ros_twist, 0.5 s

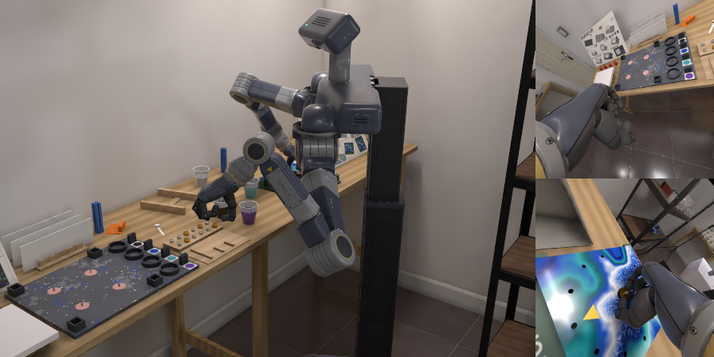R 178 -569 42, 0 -1 -100, -100 -8 0, 10, tips 18 29 106, 18 63 108, 7 45 63, -10 43 56, -22 42 51. L 322 380 273, 0 0 -100, -100 0 0, 15, tips 17 -26 107, 17 -68 108, 6 -44 74, -10 -40 66, -21 -39 60. Base. Camera 24 1741 934, 11 -92 -36, -99 -12 0

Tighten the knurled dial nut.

right_twist: {linear: {x: 0.002, y: 0.001, z: -0.001}, angular: {x: 0.00, y: -0.01, z: -0.35}}
right_gripper: {position: 0.000}
right_thumb: {thumb_x: 0.000, thumb_y: 0.000, thumb_z: 0.000}
right_index: {index_x: 0.000, index_y: 0.000, index_z: 0.000}
right_middle: {middle_x: 0.000, middle_y: 0.000, middle_z: 0.000}
right_ring: {ring_x: 0.000, ring_y: 0.000, ring_z: 0.000}
right_little: {little_x: 0.000, little_y: 0.000, little_z: 0.000}
left_twist: {linear: {x: 0.000, y: 0.000, z: 0.000}, angular: {x: 0.00, y: 0.00, z: 0.00}}
left_gripper: {position: 0.015}
left_thumb: {thumb_x: 0.000, thumb_y: 0.000, thumb_z: 0.000}
left_index: {index_x: 0.000, index_y: 0.000, index_z: 0.000}
left_middle: {middle_x: 0.000, middle_y: 0.000, middle_z: 0.000}
left_ring: {ring_x: 0.000, ring_y: 0.000, ring_z: 0.000}
left_little: {little_x: 0.000, little_y: 0.000, little_z: 0.000}
cmd_vel: {linear: {x: 0.000, y: 0.000}, angular: {z: 0.000}}
